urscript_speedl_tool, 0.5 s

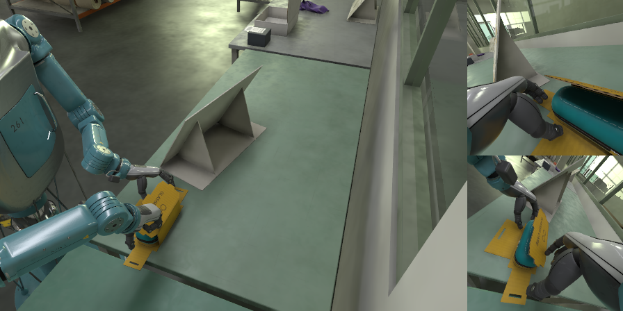R -225 723 510, -14 99 0, 62 9 78, 49, tips 15 3 124, 15 90 125, 7 44 75. L -224 781 692, 36 88 -32, -74 7 -67, 64, tips 17 -9 125, 21 -88 126, 5 -88 124. Base. Camera 799, 0 66 75, 100 -1 0

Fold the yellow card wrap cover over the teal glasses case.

speedl(in_tool([0.018, -0.007, -0.004, 0.00, 0.00, 0.00]), a=5) # right
rq_move(126) # right
set_thumb([0.000, 0.000, 0.000]) # right
set_index([0.000, 0.000, 0.000]) # right
set_middle([0.000, 0.000, 0.000]) # right
speedl(in_tool([0.000, 0.000, 0.000, 0.00, 0.00, 0.00]), a=5) # left
rq_move(73) # left
set_thumb([0.000, 0.000, 0.000]) # left
set_index([0.000, 0.000, 0.000]) # left
set_middle([0.000, 0.000, 0.000]) # left
set_base([0.000, 0.000, 0.000])
